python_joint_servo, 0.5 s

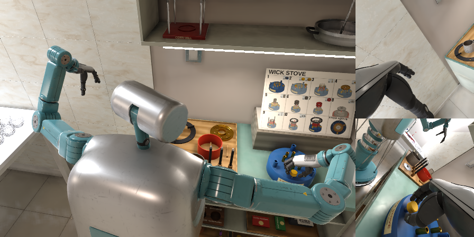R joints 43 77 -33 64 124 -89 -104, 428 -518 91, 15 10 -98, 14 98 12, 33, tips 14 23 124, 24 71 125, 6 71 125. L joints 68 66 -2 107 73 -116 18, 432 449 357, 0 0 -100, -100 0 0, 96, tips 15 12 123, 21 -106 124, 4 -106 125. Torso joints 271. Base. Camera -368 -271 940, 74 26 -62, 32 -95 -2
right.servo_j([0.757, 1.336, -0.575, 1.121, 2.157, -1.552, -1.812])
right.gripper.move(0.033)
right.move_thumb(0.014, 0.023, 0.124)
right.move_index(0.024, 0.071, 0.125)
right.move_middle(0.006, 0.071, 0.125)
left.servo_j([1.187, 1.159, -0.040, 1.862, 1.282, -2.018, 0.314])
left.gripper.move(0.096)
left.move_thumb(0.015, 0.012, 0.123)
left.move_index(0.021, -0.106, 0.124)
left.move_middle(0.004, -0.106, 0.125)
torso.move(0.271)
base.move(0.000, 0.000, 0.000)

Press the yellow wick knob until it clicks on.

right.servo_j([0.830, 1.315, -0.589, 1.121, 2.084, -1.607, -1.737])
right.move_thumb(0.014, 0.022, 0.124)
right.move_middle(0.007, 0.071, 0.125)
